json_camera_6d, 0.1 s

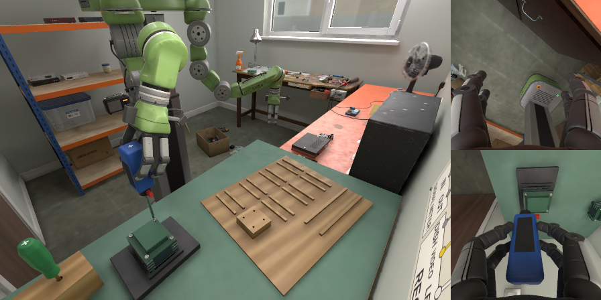R -187 43 463, -27 93 24, 72 36 -60, 35, tips 19 -26 146, 18 25 146, -18 26 145, -18 -26 146. L 284 -201 1285, 2 84 54, -15 54 -83, 126, tips 18 74 147, 18 -74 147, -18 -74 147, -18 74 147. Base. Camera 1378, -3 -84 -54
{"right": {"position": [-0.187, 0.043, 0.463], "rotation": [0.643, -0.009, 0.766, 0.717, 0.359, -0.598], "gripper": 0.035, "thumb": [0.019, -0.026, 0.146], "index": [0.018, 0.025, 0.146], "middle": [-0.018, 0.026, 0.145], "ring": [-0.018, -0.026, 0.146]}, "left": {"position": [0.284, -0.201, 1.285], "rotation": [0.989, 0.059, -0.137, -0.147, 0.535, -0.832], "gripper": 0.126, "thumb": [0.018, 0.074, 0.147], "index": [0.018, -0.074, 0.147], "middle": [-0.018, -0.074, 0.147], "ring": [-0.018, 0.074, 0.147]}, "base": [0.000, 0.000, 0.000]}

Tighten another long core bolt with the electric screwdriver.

{"right": {"position": [-0.186, 0.050, 0.468], "rotation": [0.643, -0.016, 0.765, 0.719, 0.357, -0.596], "gripper": 0.019, "thumb": [0.019, -0.003, 0.137], "index": [0.018, -0.007, 0.132], "middle": [-0.017, -0.008, 0.132], "ring": [-0.017, 0.008, 0.132]}, "left": {"position": [0.284, -0.200, 1.285], "rotation": [0.989, 0.059, -0.136, -0.147, 0.534, -0.832], "gripper": 0.126, "thumb": [0.018, 0.074, 0.147], "index": [0.018, -0.074, 0.147], "middle": [-0.018, -0.074, 0.147], "ring": [-0.018, 0.074, 0.147]}, "base": [0.000, 0.000, 0.000]}
